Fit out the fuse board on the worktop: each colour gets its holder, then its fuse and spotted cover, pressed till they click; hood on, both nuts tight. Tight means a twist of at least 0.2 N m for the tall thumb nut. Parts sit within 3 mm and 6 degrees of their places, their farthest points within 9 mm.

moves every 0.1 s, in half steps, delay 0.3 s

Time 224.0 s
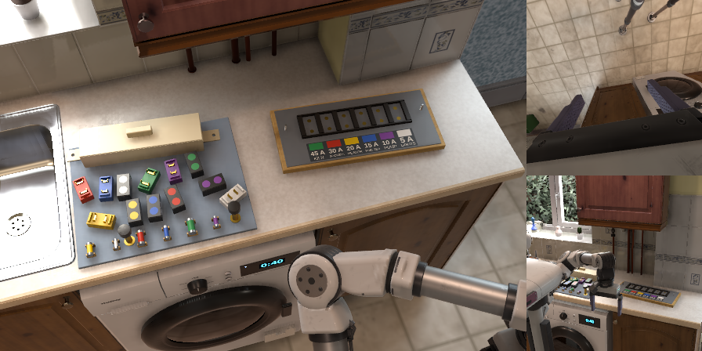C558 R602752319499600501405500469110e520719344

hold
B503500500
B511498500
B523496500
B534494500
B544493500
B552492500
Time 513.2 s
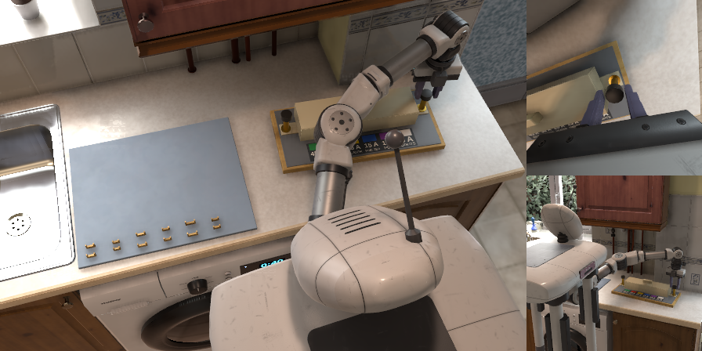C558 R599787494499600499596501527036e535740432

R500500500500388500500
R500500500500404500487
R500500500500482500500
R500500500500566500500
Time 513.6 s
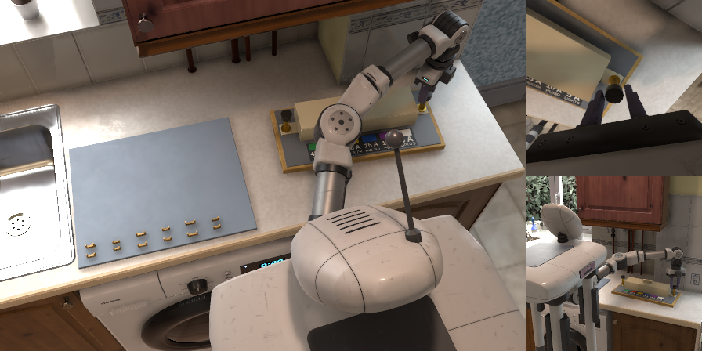C558 R600787494500600499553501585036e535740432

R500500500500604500500
R500500500500610500500
R500500500500612500500
R500500500500612500500
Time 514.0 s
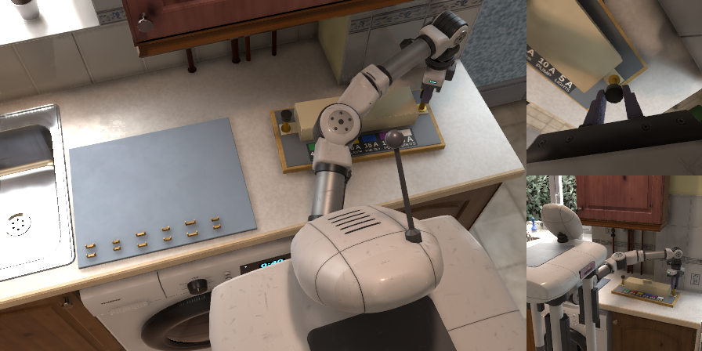C558 R600787493501600499548501588029e535740432

R500500500501612498500
R499500502501612498500
R499500502501612498500
R499500502501612498500
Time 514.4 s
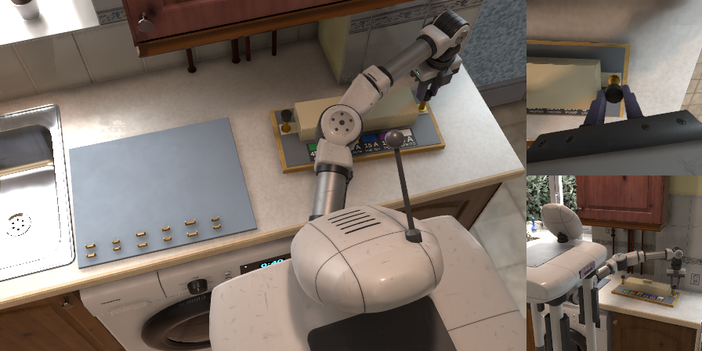C558 R600787493499600499597501523029e536742433

R499500502501612498500
R499500502501610498500
R499500502501610496500
R499500502501612496500
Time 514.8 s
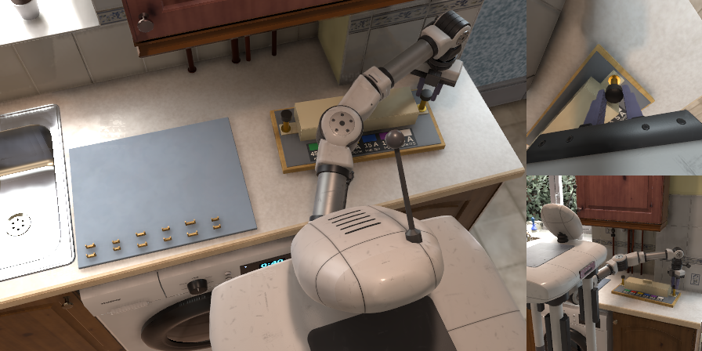C558 R600787493498600499582501443029e536743433

R499500502501612498500
R499500502501612498500
R499500502501612498500
R499500502500612500500
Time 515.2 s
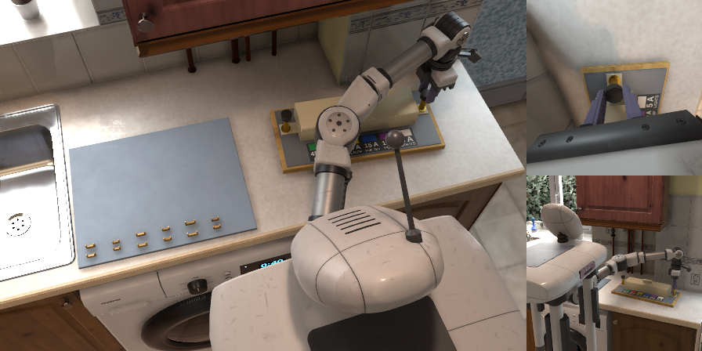C558 R600787493499600501513501401029e534743433

R499500502500610500500
R499500502501610498500
R499500502501612498500
R499500502503612499500
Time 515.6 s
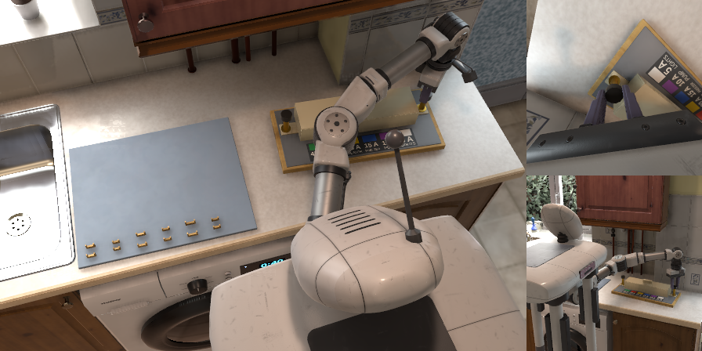C558 R600787493500600501443500418029e534744433

R500500500503612499500
R500500500501604498500
R500500500501564498500
R500500500501524498500
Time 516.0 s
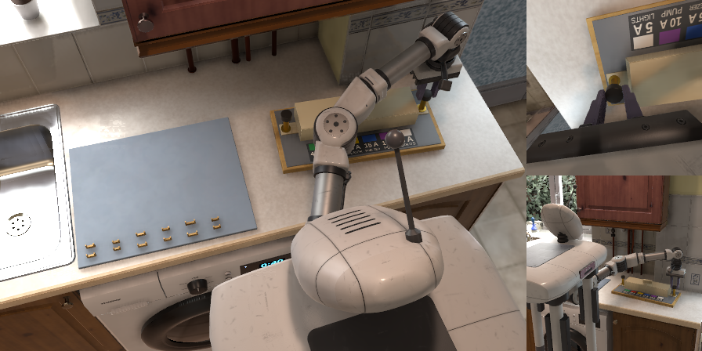C558 R600787493500600500401500487029e534745434

hold
hold
R500500500499452497510
R502500501499406497507
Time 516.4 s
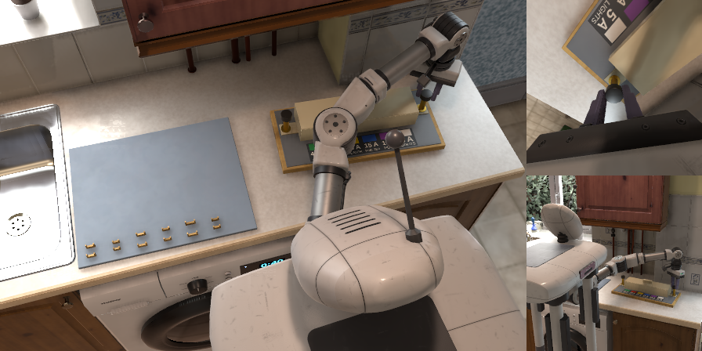C558 R600787493500600500407500537029e534745434

R502500501499390497500
R500500500499388497500
R499500502500388500500
R499500502500388500500
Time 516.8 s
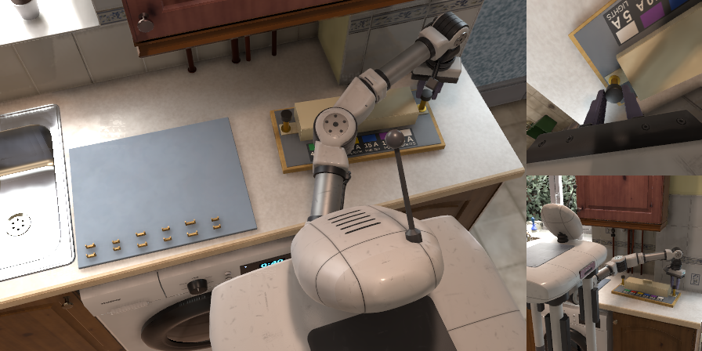C558 R600787493500600501400500503029e534745434

R500500500498388499500
R500500500498388499500
R500500500500390500500
R500500500500390500500
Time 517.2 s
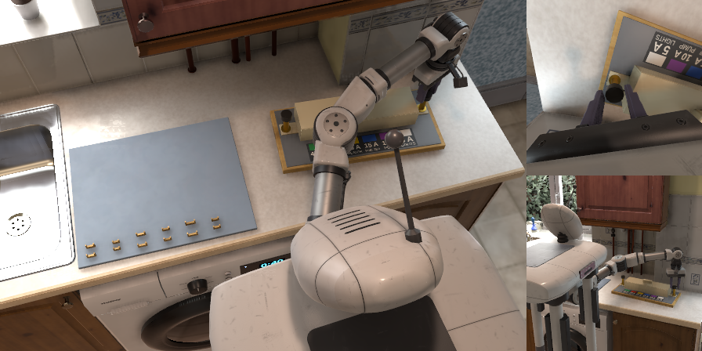C558 R600787494500600501439501421036e534744433

R500500500500388500500
R501500498498388499500
R501500498497388501500
R500500500499388502500
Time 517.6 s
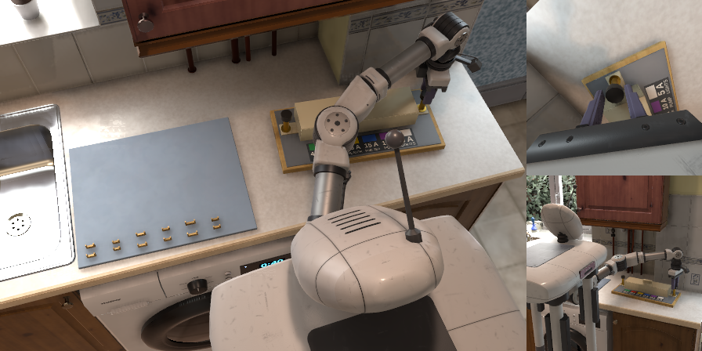C558 R599787494500600501507501400036e534743433

R500500500500390500500
R500500500500390500500
R500500500500388500500
R500500500500388500500
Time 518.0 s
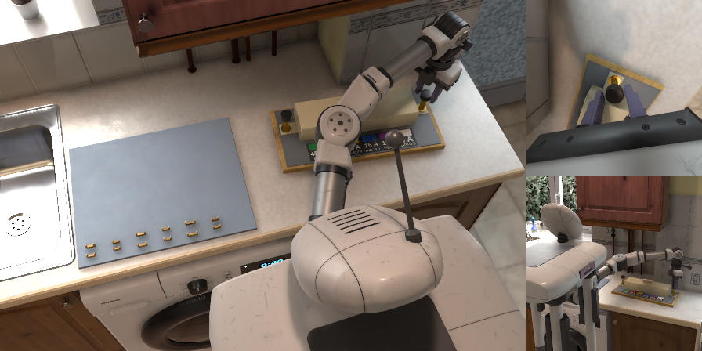C558 R600787494499600500579501439036e535742433

R500500500498388499500
R500500500497388501500
R500500500499388502500
R501500498500390500500
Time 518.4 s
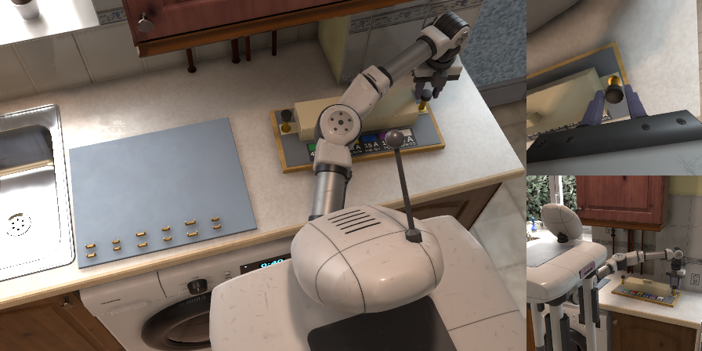C558 R600787494499600500598501518036e535741433

R500500500500390500500
R500500500499404502487
R502500501500480500500
R500500500500564500500
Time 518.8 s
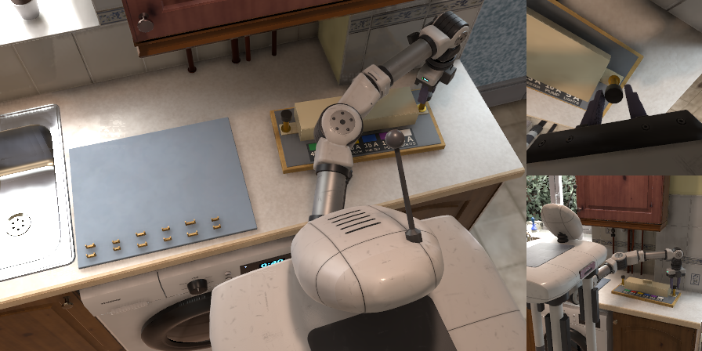C558 R600787493500600499553500585036e535740432

R498500499500604500500
R500500500500612500500
R500500500501612498500
R500500500501612498500
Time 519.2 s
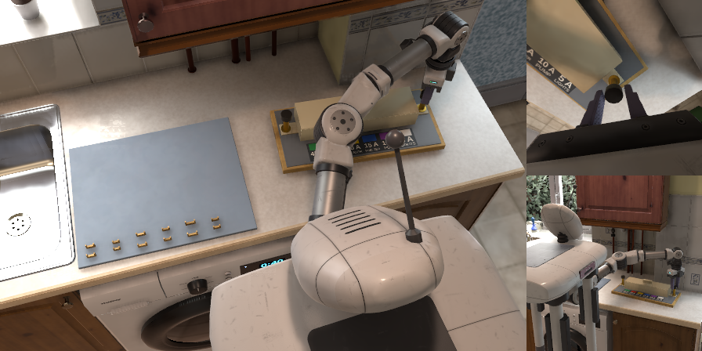C558 R600787493500600499548501588030e535740432

R500500500501612498500
R500500500501606498500
R500500500500482500500
hold
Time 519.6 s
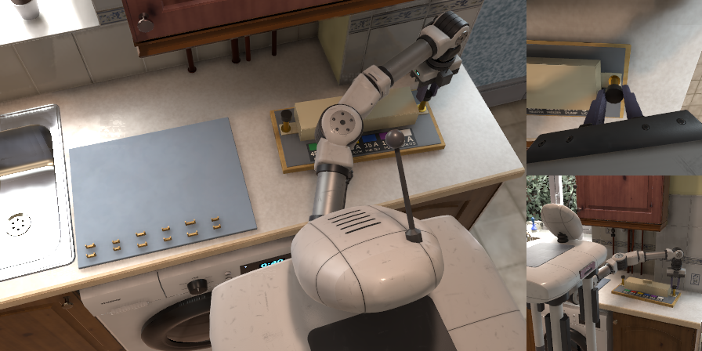C558 R600787493499600499597501523029e536741433

hold
hold
hold
R500500500500508500500
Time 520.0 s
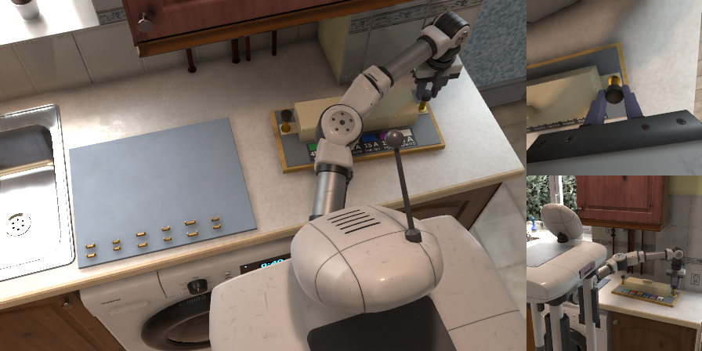C558 R600787494499600499598501520029e535741433

R500500500500518500500
R500500500500518500500
hold
hold
R500500500500506500510
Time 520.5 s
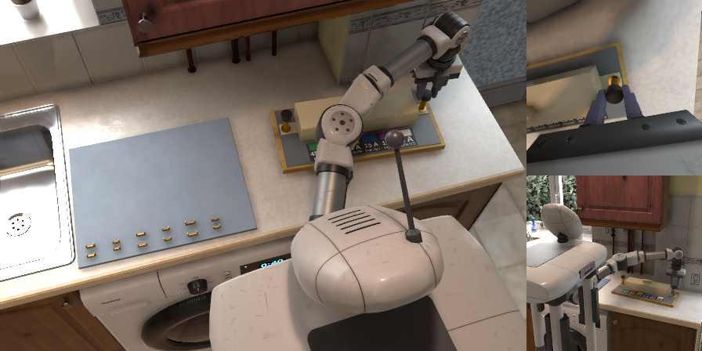C558 R600787494499600499599501514029e535741433

R500500500500504500509
hold
R500500500500504500500
R500498500
R500484500
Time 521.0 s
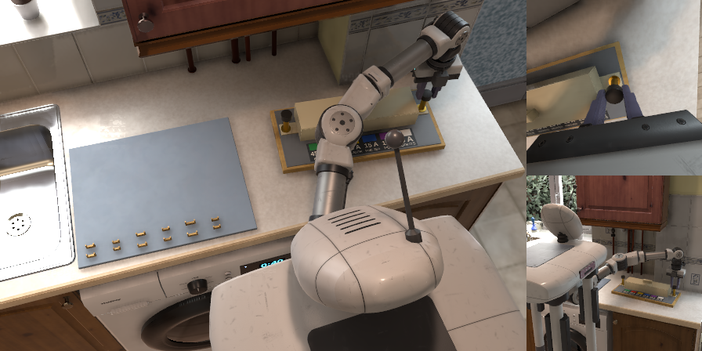C558 R600787494499600499599501513029e535741433

R499468497500500500523
R494452485
R488442473
R477452448
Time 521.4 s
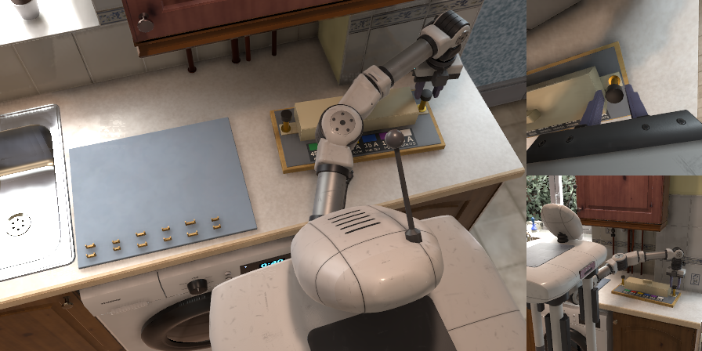C558 R600786494499600499599501511038e536741432

R471470429
R471482429
R475488441
R483492456
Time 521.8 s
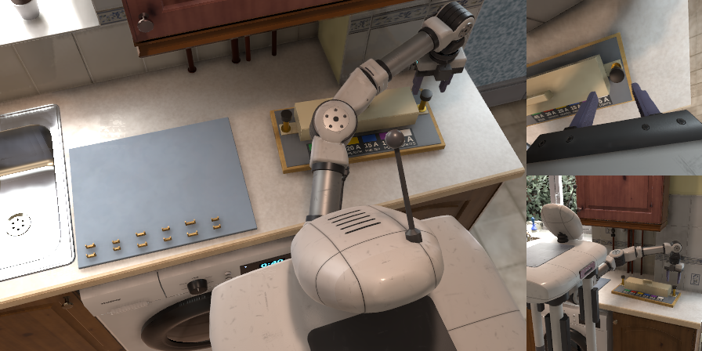C558 R597776487499600500599501511061e529734431

R489494471
R494498485
hold
hold
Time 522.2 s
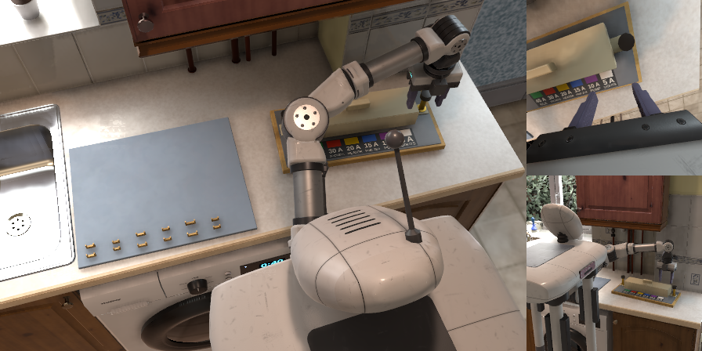C558 R592773474499600500599501511061e516730430

hold
hold
hold
hold
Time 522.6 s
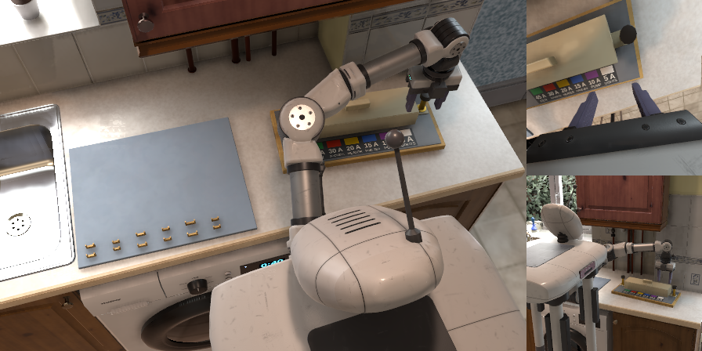C558 R591772473499600500599501511061e515730429

hold
hold
hold
hold
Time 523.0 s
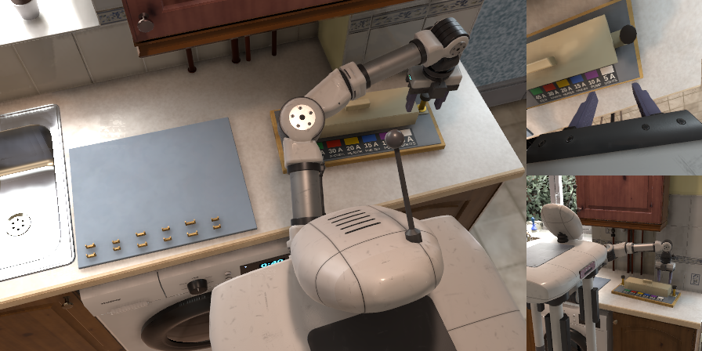C558 R591772473499600499599501511061e515730429

hold
hold
hold
hold
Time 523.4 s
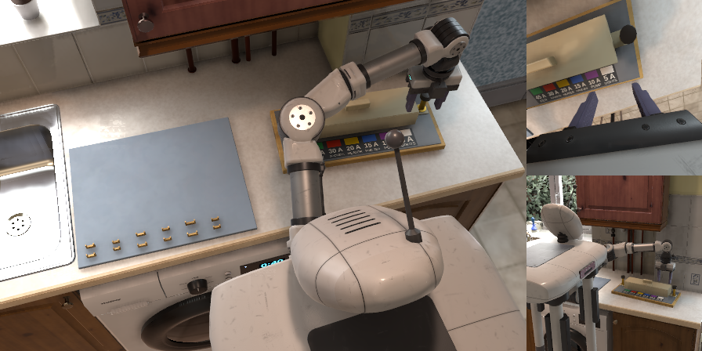C558 R591772473499600499599501511061e515730429

done
